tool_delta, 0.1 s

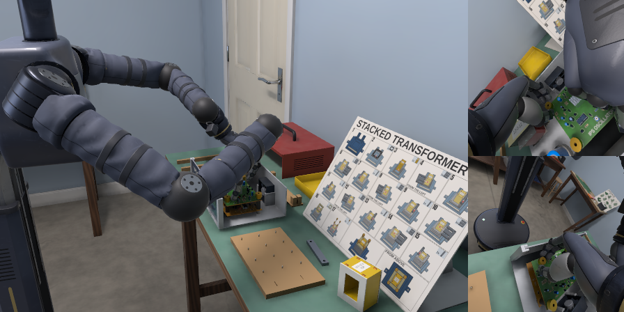R -25 505 999, -1 100 0, -88 -1 47, 18, tips 14 30 124, 24 63 125, 6 63 125, -10 40 64, -21 39 58. L 19 506 1129, 0 100 0, -100 0 -4, 20, tips 15 -29 124, 24 -64 125, 6 -64 125, -10 -40 66, -21 -39 60. Base. Camera 1397, -1 37 93, 100 2 0

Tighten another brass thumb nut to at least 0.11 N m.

R503501500501500496493t501505500i500498501m500496500r500500502l500500501 L500501499500500497492t500496500i500505500m501504500r500500499l500500500 B500500500
